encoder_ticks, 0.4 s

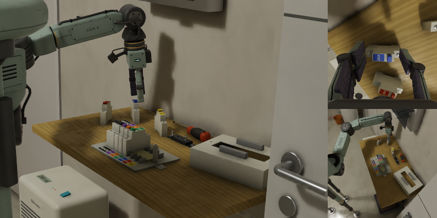R joints -44 103 79 80 -99 -96 11, 826 21 88, 12 -5 -99, -75 -66 -6, 60. Torso joints 618. Base. Camera -564 -897 543, 82 49 -29, 52 -85 3
1544,3218,2943,2954,922,954,2177,60,618,0,0,2048

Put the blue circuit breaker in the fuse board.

1599,3206,2982,2884,921,903,2199,60,618,0,0,2048
